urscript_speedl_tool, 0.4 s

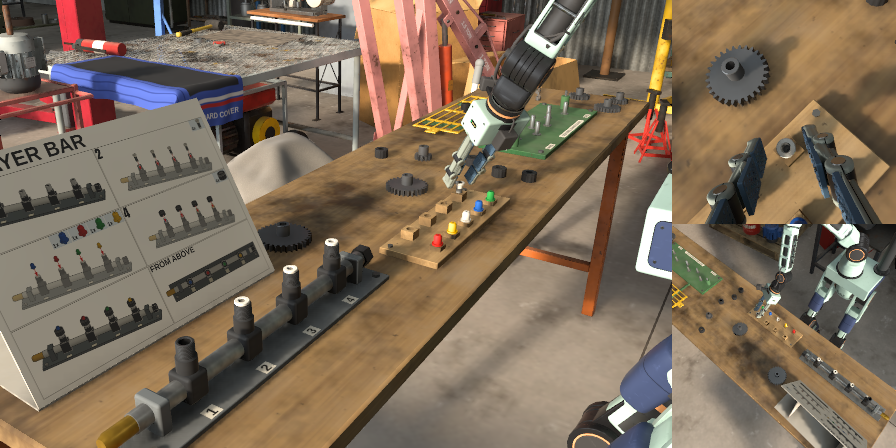R 250 462 1255, -24 85 47, 90 1 44, 40. Base. Camera 528, 0 41 91, 100 -1 0

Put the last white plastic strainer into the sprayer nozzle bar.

speedl(in_tool([-0.005, 0.000, 0.007, 0.00, 0.00, 0.00]), a=5)
rq_move(181)
set_base([0.000, 0.000, 0.000])
